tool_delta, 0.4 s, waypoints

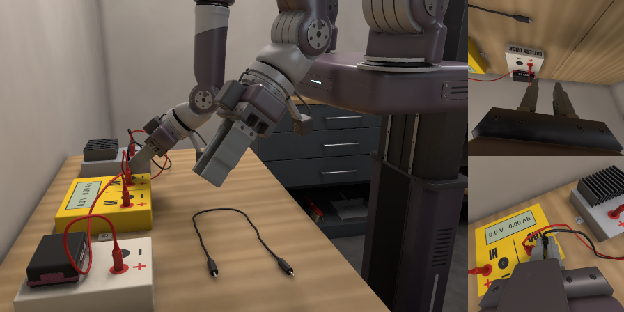R -222 286 840, -74 67 5, 6 -1 100, 11. L -32 177 490, -55 77 -33, 35 -16 -93, 31. Base. Camera 1215, 0 30 95, 100 0 0

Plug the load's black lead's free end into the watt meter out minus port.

R493500506500500500489 L500500500 B500500500
